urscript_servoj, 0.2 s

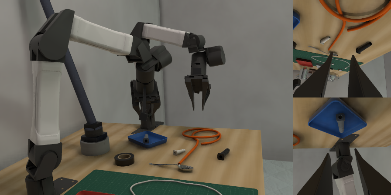R joints 64 9 99 47 57 -50, 171 74 119, -34 55 -76, -85 -52 0, 40. L joints 3 -10 115 65 55 -74, 310 225 118, 10 -58 -81, 98 17 0, 30. Camera 590 -731 350, -45 87 -18, 89 44 -6
servoj([1.1128, 0.1570, 1.7298, 0.8260, 0.9871, -0.8799]) # right
rq_move(119) # right
servoj([0.0493, -0.1693, 2.0123, 1.1391, 0.9619, -1.2954]) # left
rq_move(154) # left

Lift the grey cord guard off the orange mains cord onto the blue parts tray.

servoj([1.1106, 0.1551, 1.7265, 0.8328, 0.9865, -0.8823]) # right
servoj([0.0476, -0.1694, 2.0078, 1.1461, 0.9619, -1.2974]) # left
